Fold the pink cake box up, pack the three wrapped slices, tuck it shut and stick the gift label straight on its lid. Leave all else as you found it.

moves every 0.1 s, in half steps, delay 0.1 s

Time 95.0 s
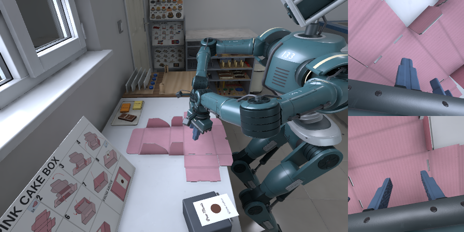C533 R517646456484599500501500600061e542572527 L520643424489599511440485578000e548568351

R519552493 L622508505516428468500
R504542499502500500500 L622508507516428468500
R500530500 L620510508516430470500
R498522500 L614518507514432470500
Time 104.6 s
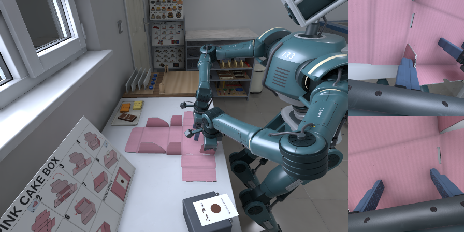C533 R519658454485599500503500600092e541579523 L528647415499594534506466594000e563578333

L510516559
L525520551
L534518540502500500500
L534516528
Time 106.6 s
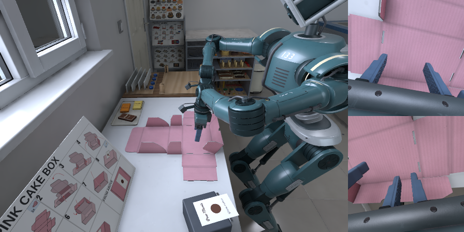C533 R534638469494597478503522598011e556572553 L518648432487599502504499600081e543575362

R592508554479500497500 L498552502
R581530545484500498500 L500538502
R561550536488500498500 L500528500
R533560520 L500520498
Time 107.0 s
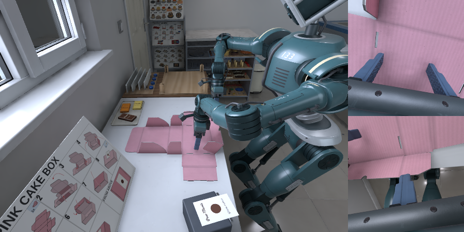C533 R550643478496594467503534594000e573576568 L518656433486599501504499600085e543580363

R513556508e506518501 L500518500
R502534500 L500522500
L500524500
L500526500
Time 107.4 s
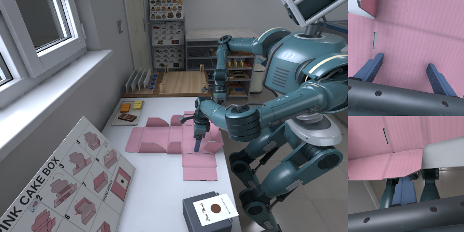C533 R552651479496594466503534594000e574578568 L518658432486599500504500600085e543581364

hold
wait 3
R496500501
R494502501
hold
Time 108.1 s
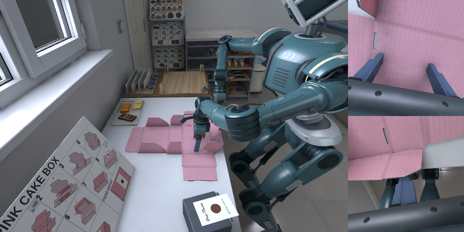C533 R552651479496594466503534594000e573578568 L518658432486599500504500600085e543581364

hold
hold
R476496515500498500500
R453490529
R432486521500498500500
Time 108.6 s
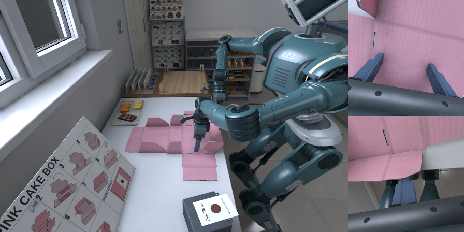C533 R550651480496594466503534594000e574578568 L518658432486599500504500600085e543581364

R425486500
R428486474
R437490454
R456498441
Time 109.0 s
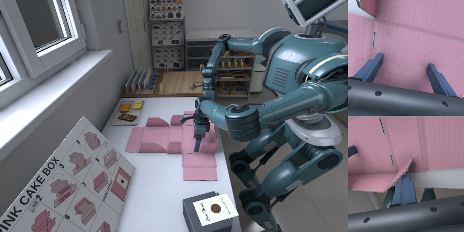C533 R535647480497594466502534594000e566576563 L518658432486599500504500600085e543581364

R471506437e447504449
R489512435
R503516437
R521518447
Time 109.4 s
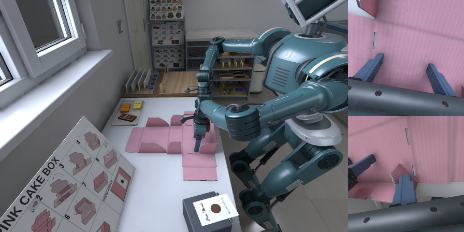C533 R530648467497594466502534594000e556578552 L518658432486599500504500600085e543581364

R529518460
R530516472
R528514480
R517510490
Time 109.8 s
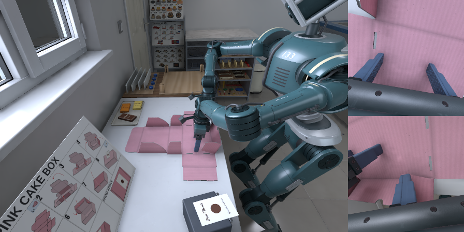C533 R536651459496594466502534594000e554581549 L518658432486599500504500600085e543581364

hold
hold
hold
hold
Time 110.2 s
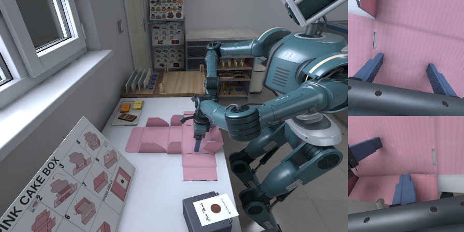C533 R538652458496594466502534594000e554582548 L518658432486599500504500600085e543581364

R486480504506500501500
R473456510515500504500
R461436526524502511500
R456432546526504517500
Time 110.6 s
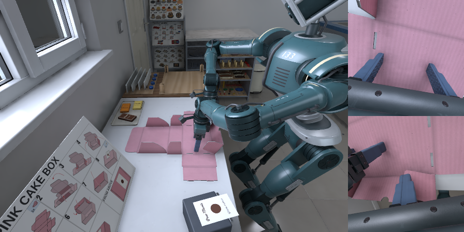C533 R534644460492597475501525597000e552576546 L518658432486599500504500600085e543581364

R460446574526504525500e513444524
R465468596522504529500
R474492606518502526500
R480506606515502518500
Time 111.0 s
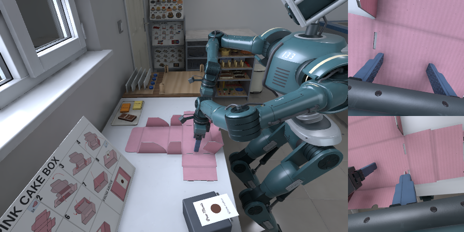C533 R527636476476596489501511599000e555568552 L518658432486599500504500600085e543581364

R486518605511502509500
R488528603508502503500
R490534604508502499500
R494538600508504499500
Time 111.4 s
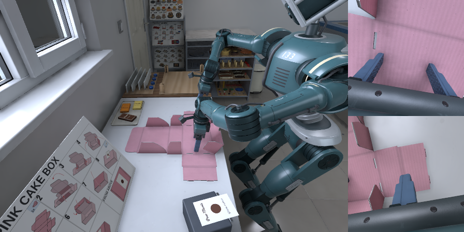C533 R525641500470595497501503600000e572569567 L518658432486599500504500600085e543581364

R494548577
R495560551504500499500e519514509
R495560525e500512500
R499552506e491512495
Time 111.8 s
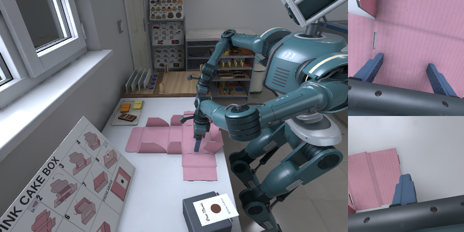C533 R524650512470595501502500600000e578571571 L518658432486599500504500600085e543581364

R500538498
R498524498
R498520498
R497518496
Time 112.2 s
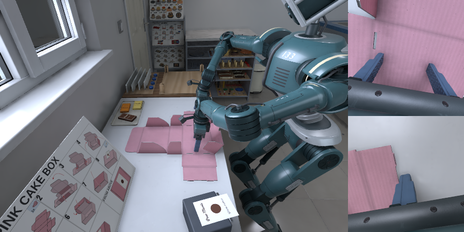C533 R524658512470595501502500600000e576574570 L518658432486599500504500600085e543581364

R499514490
R498508484
R497508478
R497510480
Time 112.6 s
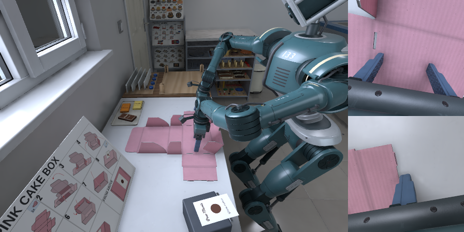C533 R524658511470595502503499600000e574574569 L518658432486599500504500600085e543581364

R498510484
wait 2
R498504486
R498498486
R496486486492498499500
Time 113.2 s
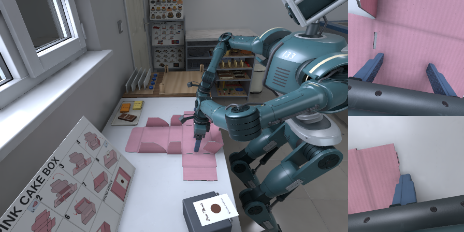C533 R524658510470595503503498600000e574574568 L518658432486599500504500600085e543581364

R496474482488496500500
R495466478484496502500
R496464474480494501500 L500524500502502500500
R496464468478492501500
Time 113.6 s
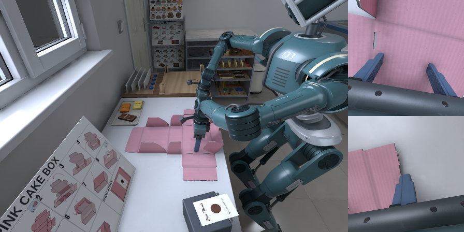C533 R524653509470595497502504600000e577572571 L518658432486599500504500600085e543581364

R495468462478492501500
R496474454482494500500
R495480448486496502500
R494492444492498501500
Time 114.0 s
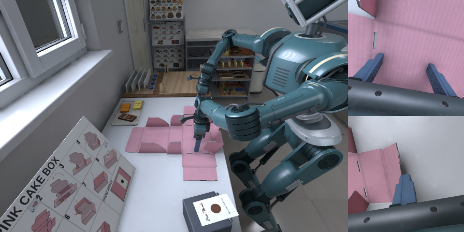C533 R523646504470594484498516599000e579571571 L518658432486599500504500600085e543581364

R497504446498500500500
R496496458502500500500
R498484470504500499500e472486484
R498478470
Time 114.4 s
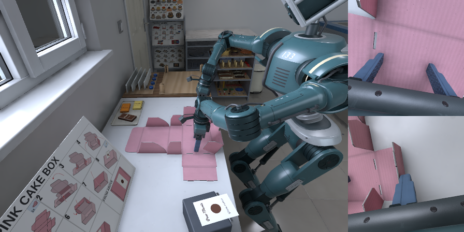C533 R523644494469594484497516599000e571570567 L518658432486599500504500600085e543581364

R497476464
R496478456
R497480450
R497484446
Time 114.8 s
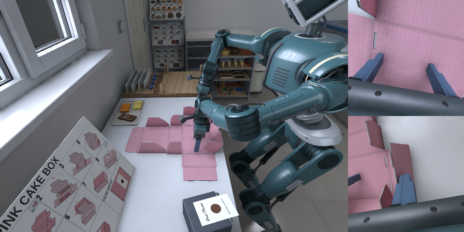C533 R523639486469594485498515599000e564569562 L518658432486599500504500600085e543581364

R497488448
R497494466
R496500486
hold
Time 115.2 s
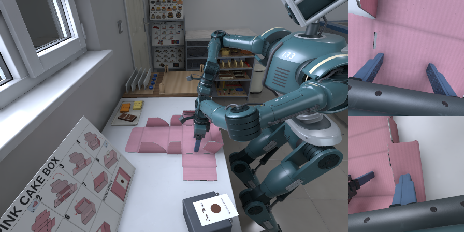C533 R523637478469594485498515599000e559568557 L518658432486599500504500600085e543581364

hold
R491480507500502500530
R480460513504502497500
R453460509507502493500
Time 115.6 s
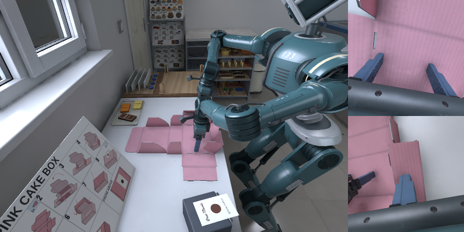C533 R522635478470594485498515599000e560568557 L518658432486599500504500600085e543581364

R429476500509502489500
R414496490510502483500
R409510482509500481500
R406520481507500481500
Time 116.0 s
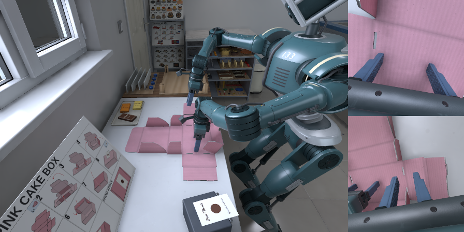C533 R508630478479597491500509600030e551564547 L518658432486599500504500600085e543581364

R406520481507502481500
R407520483507502479500
R409520482509502481500
R419534485508502483500
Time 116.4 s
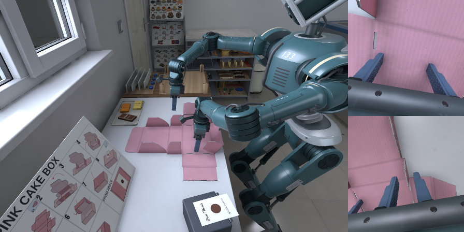C533 R489633474494600496502504600030e541568527 L518658432486599500504500600085e543581364

R433548485506500487500
R459570494505500493500
R482584498
R494582503
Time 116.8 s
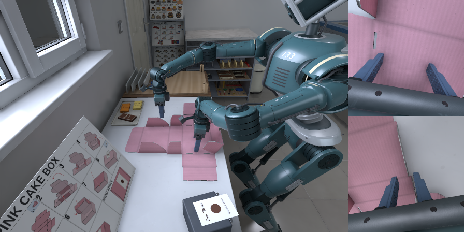C533 R478644471503600500503500600030e539577509 L518658432486599500504500600085e543581364

R498568500
R498548500500500500500
R498534500
R496526501
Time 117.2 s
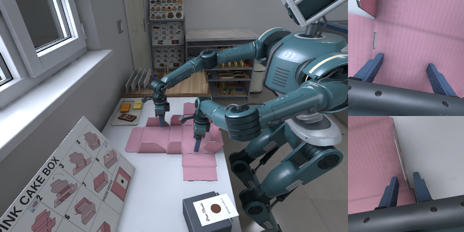C533 R477656471503600500503500600030e539583506 L518658432486599500504500600085e543581364

R498524502
R498518500
hold
hold
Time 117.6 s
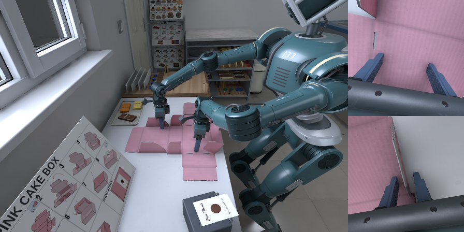C533 R477658471502600500503500600030e539584505 L518658432486599500504500600085e543581364

R500516502502500500470
hold
hold
R499516510
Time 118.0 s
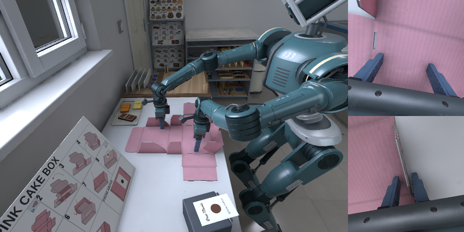C533 R477658469501600499502501600017e539584506 L518658432486599500504500600085e543581364

hold
hold
hold
R500506500499500496500
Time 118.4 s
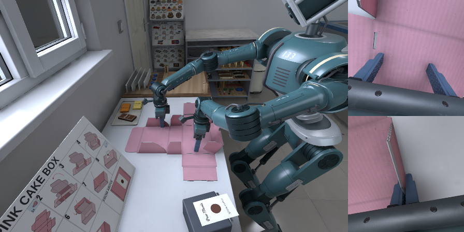C533 R477658471501600500503500600003e539584506 L518658432486599500504500600085e543581364

R500492500499500494500
R506476499499498492500
R510462499
R520458497499498494500
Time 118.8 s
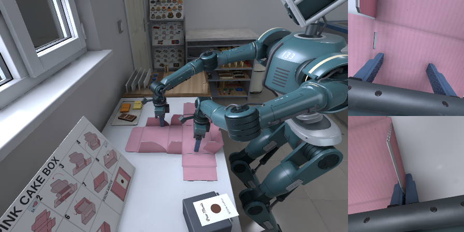C533 R478655471503600500503500600002e539581508 L518658433486599500504500600085e543581364

R530454496
R540456495
R550464493e502468542
R555476490499498492500
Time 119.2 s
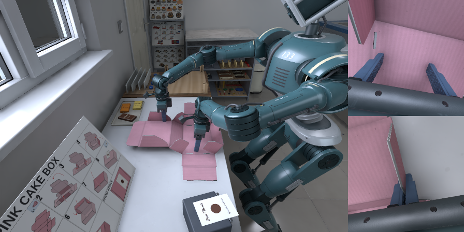C533 R481648472503600500504500600002e539577515 L518658433486599500505500600085e543581364

R557488490
R557500490
R553512491499496494500
R544510486500492512500
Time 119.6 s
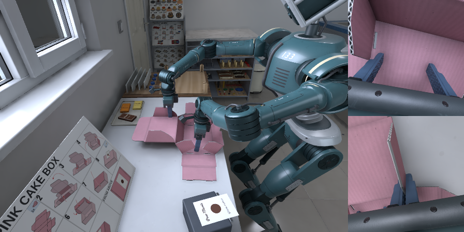C533 R490643472502600501506499600003e541571525 L519658433487599500506500600085e543581364

R530506484499490536500
R520506485500490557500
R518508483498490561500
R520514483498490543500
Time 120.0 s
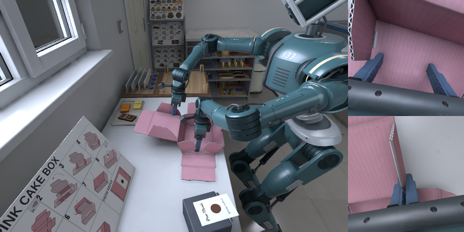C533 R493640473477597503507498600003e543567532 L519658433487599500506500600085e543581364

R518522481
hold
hold
R516526484497492494500
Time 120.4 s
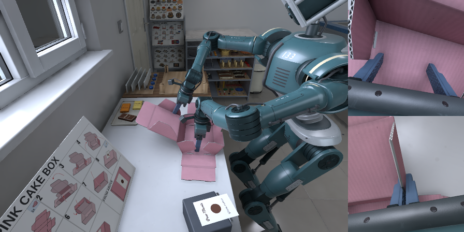C533 R493638473456590504507499600003e545566536 L519658433487599500506500600085e543581364

R515518490497498494500 L492528499
R516510496497504494500 L492530499
R522508497499504494500
R528506496
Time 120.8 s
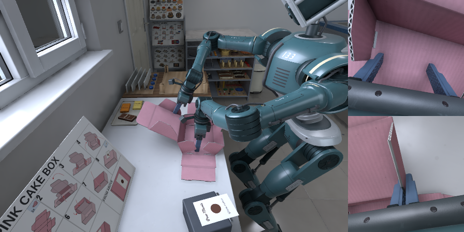C533 R495637473456590504510500600002e545565536 L519658433487599500506500600085e543581364

R534508495
R532510496
R526514496
R518520498
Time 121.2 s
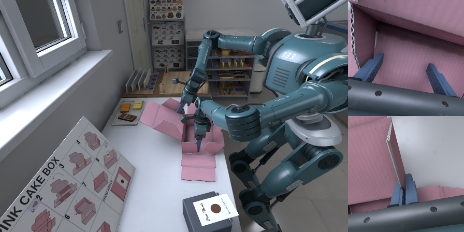C533 R500637472456590505510500599002e546565538 L519658433487599500506500600085e543581364

R510524499
R506530499
hold
R506530499
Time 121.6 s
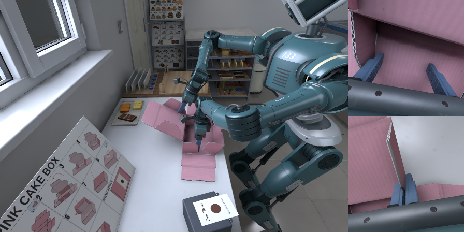C533 R500637472456590504510500599002e546565538 L519658433487599500506500600085e543581364

hold
hold
R506532499 L500516502502504502522
R506534499 L506498503502508502500
R506534499 L508476503504496497500e501482490
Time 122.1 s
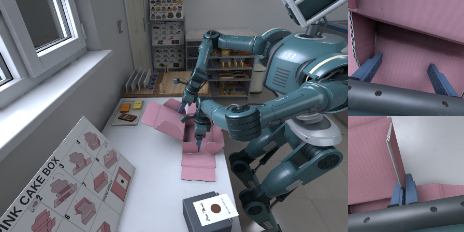C533 R500637472457590504510500599002e546565538 L520658433486599501508500600100e543581364

L506448501509476495500e502470484
L504426501513456492500e505470477
L505416495517442490500e510470468
L506428485518430485500
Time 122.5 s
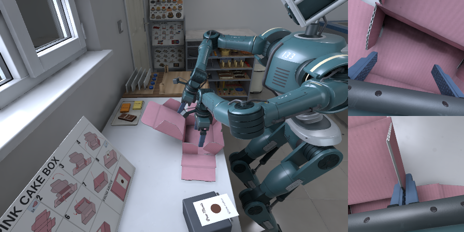C533 R500637472457590504510500599002e546565538 L521644433490599506480492598107e544575359

L505446477518422481500
L504464471518420481500
L504472467517420479500
L503482463517420475500
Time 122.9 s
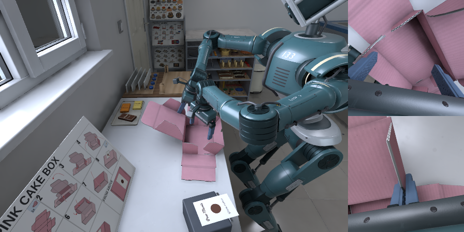C533 R500637472457590504510500599002e546565538 L523634427496599516430486570107e549573349

L502494459512422472500
L506512453508424467500
L507526451505430463500
L505540465502452471500
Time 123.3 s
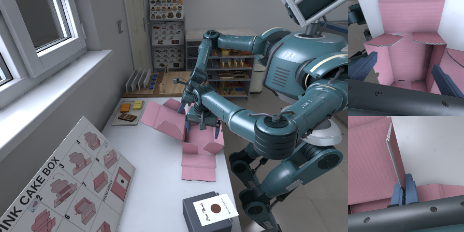C533 R500637472457590504510500599002e546565538 L524635419506597523404499527107e554575342

L502546484500476484500e505512495
L501534496499492492500e500510502
Le500502500
hold
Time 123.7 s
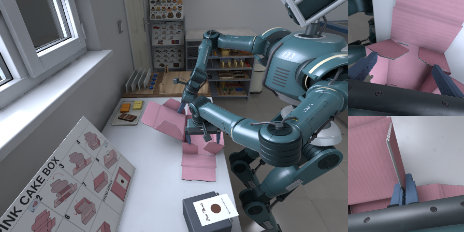C533 R500637472457590504510500599002e546565537 L525641416512596525401510510107e557578339

hold
L488508500501500504466
L480514501501500508500
L476518501501500510500
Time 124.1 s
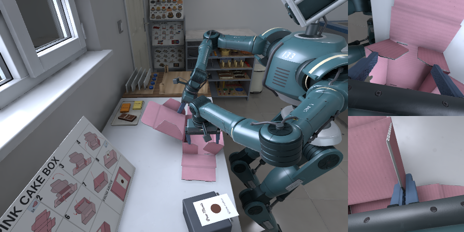C533 R500637472457590504510500599002e546565537 L523641416509596526401507510096e557578339

L480522503501500510500
L487524506499500508500
L495522509
L499524510
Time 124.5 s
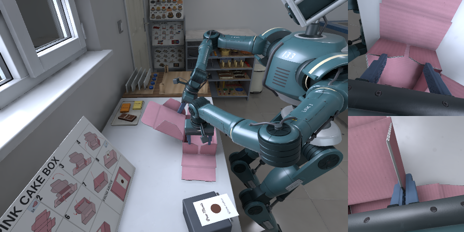C533 R500637472457590504510500599002e546565537 L520643417504597526400502510072e556579340

L501528508500500500500
L503528506
hold
hold
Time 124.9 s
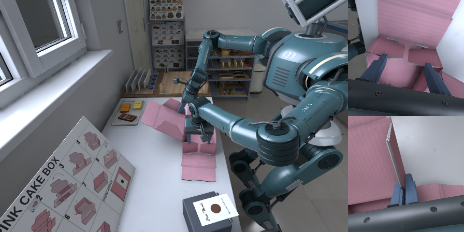C533 R500637472457590504510500599002e546565537 L520643418503596527400501509072e556579340

hold
R508522499499498496540
R512510498
R524486497500500500500
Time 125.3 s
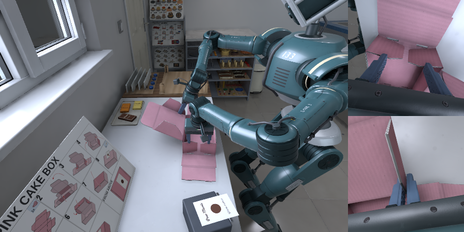C533 R501638472458591504510500600014e546565538 L520643418503596527400500510073e556579340

R544466494501500504500
R561454506499498504500
R570452527496498503500
R567470559495498495500
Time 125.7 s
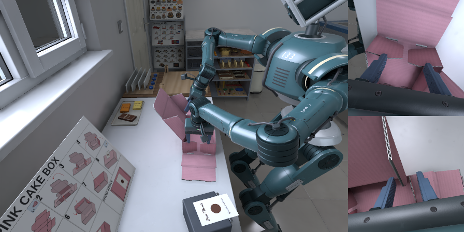C533 R513629474456590503509501600042e550561544 L520643418502596527400500509073e556579340

R556492587492498489500
R551504604490498485500
R549508606490496483500e613506602
R542516603490496485500
